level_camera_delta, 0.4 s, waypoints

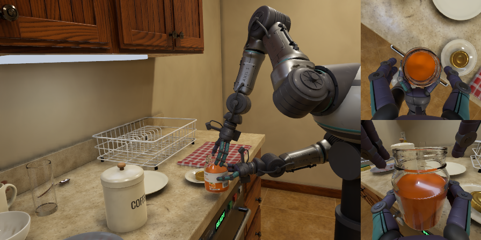R 90 331 763, -99 7 -9, -9 0 100, 63, tips 0 -37 96, 8 38 97, -8 37 97. L 90 281 764, -41 91 -3, -7 0 100, 72, tips 0 42 96, 8 -42 97, -8 -41 96. Camera 408, -1 21 98, 100 6 0

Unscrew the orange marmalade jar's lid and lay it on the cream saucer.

R500499500500500500485t500539490i500467495m500466494 L500501500500500500487t500492500i500508500m500508500
